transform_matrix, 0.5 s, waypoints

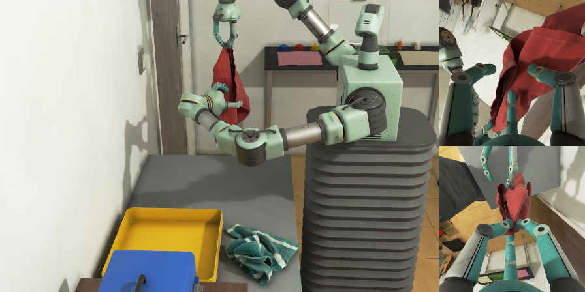R 498 -141 1309, 0 0 -100, 66 -75 0, 4, tips 0 -4 146, 6 9 147, -14 4 146. L 490 -69 1123, -44 -86 -26, 55 -3 -84, 62, tips 0 39 147, 34 -20 147, -34 -20 146. Base. Camera 326 1822 1891, 10 -89 -45, -100 -9 -2
right matrix: 0.748 0.664 -0.003 0.498 0.664 -0.748 -0.002 -0.141 -0.004 0.000 -1.000 1.309; gripper: 0.004; thumb: 0.000 -0.004 0.146; index: 0.006 0.009 0.147; middle: -0.014 0.004 0.146
left matrix: -0.710 0.548 -0.442 0.490 0.511 -0.030 -0.859 -0.069 -0.484 -0.836 -0.259 1.123; gripper: 0.062; thumb: 0.000 0.039 0.147; index: 0.034 -0.020 0.147; middle: -0.034 -0.020 0.146
base: 0.000 0.000 0.000

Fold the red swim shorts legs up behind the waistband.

right matrix: 0.747 0.665 -0.002 0.497 0.665 -0.747 -0.003 -0.141 -0.004 0.000 -1.000 1.309; gripper: 0.036; thumb: 0.000 0.023 0.125; index: -0.027 -0.015 0.114; middle: 0.021 -0.012 0.117
base: 0.000 0.000 0.001
